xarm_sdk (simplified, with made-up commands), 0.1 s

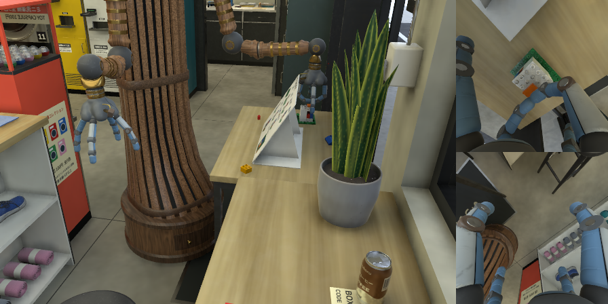R 444 -500 899, 12 0 -99, -70 -71 -8, 195, tips 0 -110 179, 109 0 179, 0 109 179, -109 0 179. L 500 547 846, 1 -1 -100, -74 -68 0, 0, tips 0 9 155, 138 0 164, 0 -6 153, -134 0 168. Base. Camera 1656 -921 1487, -70 56 -45, 63 78 0
right.set_servo_cartesian([443.9, -499.9, 898.6, -175.3, -4.8, -44.9])
right.set_gripper_position(850)
right.move_thumb(0.0, -109.6, 178.9)
right.move_index(109.4, 0.0, 179.0)
right.move_middle(0.0, 109.4, 179.0)
right.move_ring(-109.4, 0.0, 179.0)
left.set_servo_cartesian([499.8, 546.8, 845.6, 179.9, -0.8, -47.3])
left.set_gripper_position(0)
left.move_thumb(0.0, 9.4, 155.3)
left.move_index(138.2, -0.1, 163.5)
left.move_middle(-0.2, -6.4, 153.0)
left.move_ring(-133.8, 0.0, 167.6)
base.move(0.0, 0.0, 0.0)

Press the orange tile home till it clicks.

right.set_servo_cartesian([444.1, -499.8, 898.6, -175.3, -4.8, -44.9])
left.set_servo_cartesian([499.3, 546.6, 838.7, 179.9, -0.8, -47.3])
left.set_gripper_position(50)
left.move_thumb(0.0, 16.4, 161.3)
left.move_index(144.2, -0.1, 159.5)
left.move_middle(-0.2, -14.4, 161.0)
left.move_ring(-144.8, 0.0, 158.6)
base.move(0.0, -0.1, 0.0)
